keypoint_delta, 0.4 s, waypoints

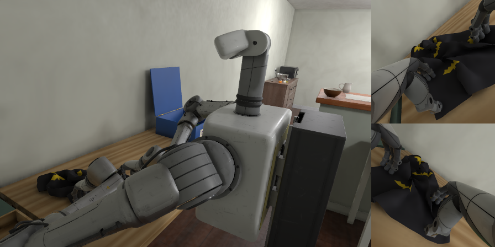R -222 621 979, -18 98 11, -83 -21 51, 68, tips 12 9 133, 25 93 136, 6 93 135, -11 94 131. L -333 629 828, -1 100 1, 80 2 -60, 69, tips 12 -8 133, 25 -93 135, 7 -93 135, -11 -94 132. Base. Camera 1426, 2 31 95, 100 -7 0

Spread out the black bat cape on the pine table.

R508500511504500498497498502t500498501i500500500m500500500r500500500 L501500500501500495495499502t500500500i500500500m500500500r500500500 B500500500
